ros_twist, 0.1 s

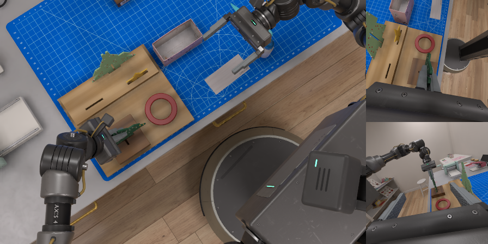R 441 -98 266, 13 99 -7, 98 -14 -15, 110. L 497 232 167, -11 -50 -86, -98 21 0, 4. Base. Camera 280 198 1415, 9 -8 -99, -72 -70 -1

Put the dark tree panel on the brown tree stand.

right_twist: {linear: {x: 0.000, y: 0.000, z: 0.000}, angular: {x: 0.00, y: 0.00, z: 0.00}}
right_gripper: {position: 0.110}
left_twist: {linear: {x: 0.000, y: 0.001, z: -0.020}, angular: {x: 0.00, y: 0.00, z: 0.00}}
left_gripper: {position: 0.000}
cmd_vel: {linear: {x: 0.000, y: 0.000}, angular: {z: 0.00}}
